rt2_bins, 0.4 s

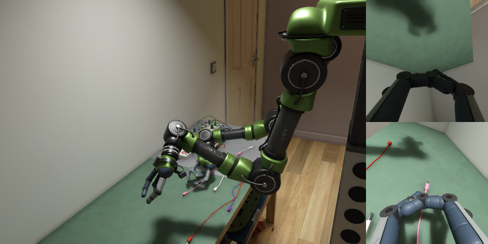R 534 119 851, 22 84 -50, 94 -4 35, 0, tips 0 -17 145, 12 -22 97, -12 20 146. L 480 495 1039, 28 57 -77, -75 63 19, 0, tips 0 18 145, 12 21 97, -12 -20 147. Base. Camera -52 1080 1624, 50 -78 -39, -85 -52 -7

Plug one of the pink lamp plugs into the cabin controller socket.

0 133 150 120 128 128 132 255 128 128 128 128 128 128 128 128 128 128 128 128 128 128 128 254 128 128 128 128 128 128 128 128 128 128 128 128
